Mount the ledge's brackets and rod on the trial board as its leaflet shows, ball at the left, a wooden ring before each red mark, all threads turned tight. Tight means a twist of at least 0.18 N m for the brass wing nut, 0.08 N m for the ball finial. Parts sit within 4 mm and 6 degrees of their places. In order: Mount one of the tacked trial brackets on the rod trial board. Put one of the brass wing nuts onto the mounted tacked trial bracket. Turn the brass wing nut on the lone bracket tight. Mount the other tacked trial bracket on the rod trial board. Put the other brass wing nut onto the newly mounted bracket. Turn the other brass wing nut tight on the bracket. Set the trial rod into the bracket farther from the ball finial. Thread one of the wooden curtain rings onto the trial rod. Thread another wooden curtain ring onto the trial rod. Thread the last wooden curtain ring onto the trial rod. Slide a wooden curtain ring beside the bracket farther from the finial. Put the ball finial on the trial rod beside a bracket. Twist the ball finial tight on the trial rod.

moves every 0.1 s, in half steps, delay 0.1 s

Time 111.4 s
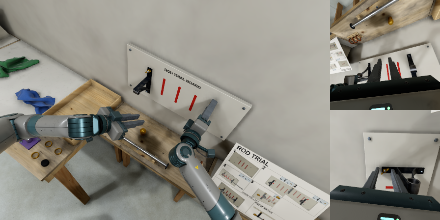C552 R567644370553499585498600502044e578656243 L495669362567553552438500579025e375670342

R500498497427500383500
R501498498427500383500e536398532
R501498498426500382500
R501498498426500382500
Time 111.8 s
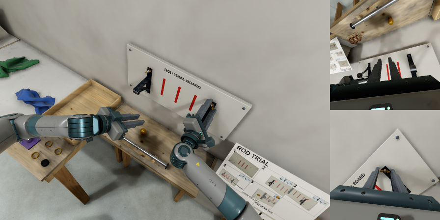C552 R567644370553499585559573465044e586641247 L495669362567553552438500579025e375670342

R500498497429500387500e517402534
R501498496450500419500
R501496496472500455500
hold
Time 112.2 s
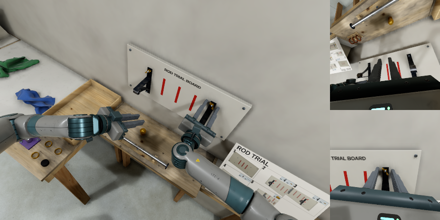C552 R568644370552499585585508448044e589626252 L495668362567553552438500579025e375670342

R500498497495500496463
hold
hold
hold
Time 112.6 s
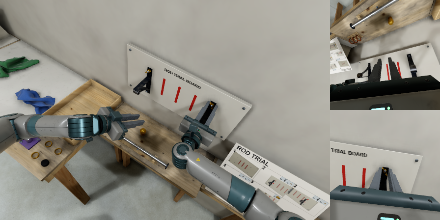C552 R568644370552500585585499448012e589624252 L495669362567553552438500579025e375670342

R500498497505500507500
R498498499524500537500
R498498499545500575500
R498498499562500601500e486584473
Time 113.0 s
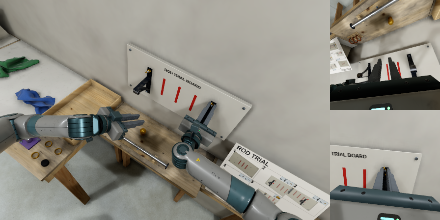C552 R568644370552500585585511448012e589625252 L495669362567553552438500579025e375670342

R500498497571500613500
R500498497573500617500
R500498497571500619500e466596472
R500498497571500619500
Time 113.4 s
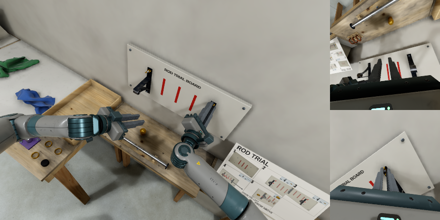C552 R568644370552500585557575466012e586640247 L495668362567553552438500579025e375670342

R500498497573500620500e453592478
R500498497574502618500
R500498497573502620500
R500498497573500620500e433590485
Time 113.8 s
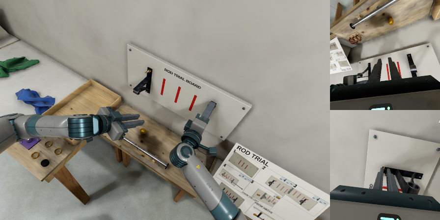C552 R568644370553500585495600504012e579655243 L495668362567553552438500579025e375670342

R500500497573500620500
R500500497573500620500e419584489
R500500497571500619500
R500500497571500619500e400580497
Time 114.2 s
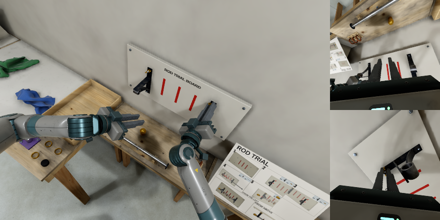C552 R568644370553500585436566540012e568670240 L495668362567553552438500579025e375670342

R500500497569502612532
R500500497550502581500e423550503
R500500497528500545500
R501498496511500519500
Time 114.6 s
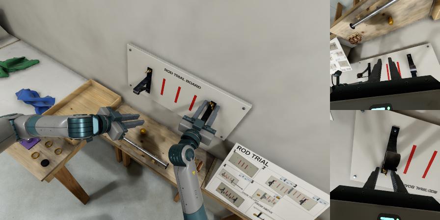C552 R568644370553500585415506553044e552682240 L495669362567553552438500579025e375670342

R501498496500500500500
R501498496479500465500
R500496497456500427500
R498496499438500399500e594432504
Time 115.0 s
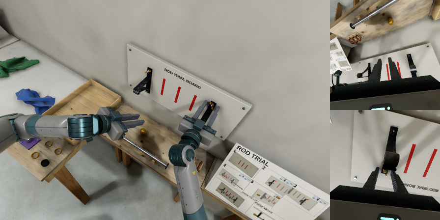C552 R568644370553500585416512552044e552682240 L495668362567553552438500579025e375670342

R501498498430500385500
R503500497427500383500
R504500495426500382500e590408513
R501498496426500382500
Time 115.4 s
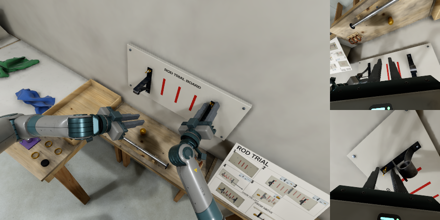C552 R568644370553499585444575535044e566671240 L495669362567553552438500579025e375670342

R501498496426500382500e573402520
R501498496426500382500
R501498496426500382500e555402524
R501498496426500382500
